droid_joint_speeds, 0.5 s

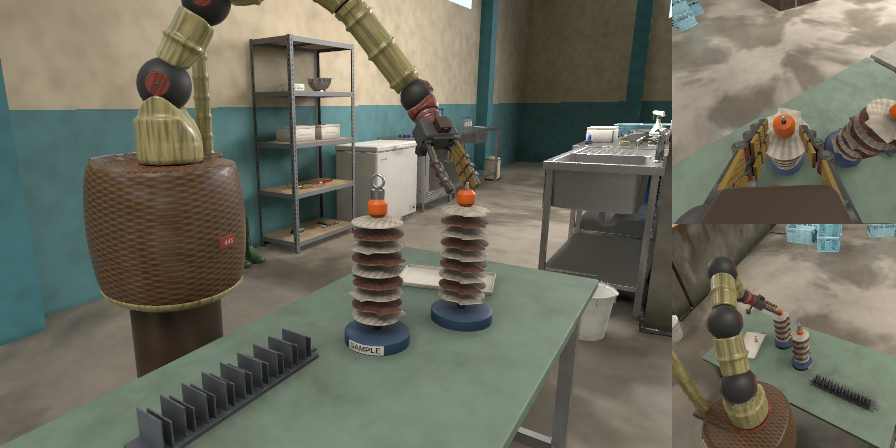R joints -32 31 30 80 -68 47 124, 716 207 317, 54 -46 -71, -64 -77 1, 50. Torso joints 369. Base. Camera 986 -879 490, -46 85 -24, 88 47 -2

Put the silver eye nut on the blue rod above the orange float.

[-0.07, -0.01, -0.03, 0.09, 0.11, -0.21, -0.43, 0.68, 0.000, 0.000, 0.000, 0.000]
